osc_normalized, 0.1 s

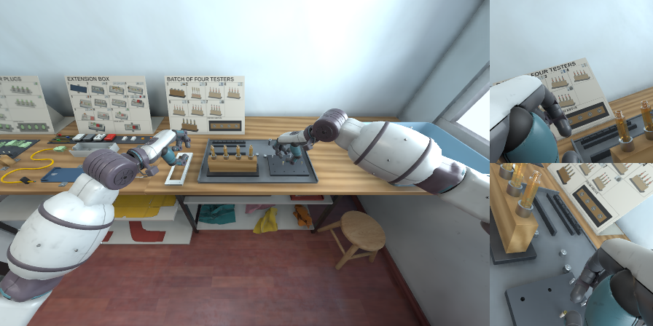R 753 -175 46, 0 1 -100, 77 64 1, 4, tips 24 41 133, 27 76 135, 9 54 93. L 703 218 134, 45 -40 -80, -85 7 -51, 10, tips 24 -36 133, 26 -80 135, 9 -54 92. Base. Head 0 45. Camera 231 0 546, 71 0 -71, 0 -100 0

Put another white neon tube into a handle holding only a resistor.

[0.000, 0.003, -0.023, 0.000, 0.000, 0.000, 0.93, 0.000, 0.000, 0.000, 0.000, 0.000, 0.000, 0.000, 0.000, 0.000, 0.000, 0.000, 0.000, 0.000, 0.000, 0.000, 0.82, 0.000, 0.000, 0.000, 0.000, 0.000, 0.000, 0.000, 0.000, 0.000, 0.000, 0.000, 0.000, 0.000, 0.000]
